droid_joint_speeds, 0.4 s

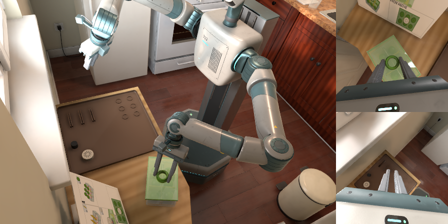R joints 121 10 -109 70 -79 102 117, 707 -119 364, 18 -39 -90, -90 -44 1, 17. L joints 90 55 -92 114 -113 89 90, 625 359 108, 30 21 -93, 51 -86 -3, 51. Torso joints 615. Base. Camera 945 699 1041, -43 -50 -75, -83 55 11

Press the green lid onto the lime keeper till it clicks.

[0.00, 0.00, 0.00, 0.00, 0.00, 0.00, 0.00, 0.87, -0.03, 0.00, -0.01, 0.00, -0.03, -0.02, 0.02, 0.68, 0.000, 0.000, 0.000, 0.000]
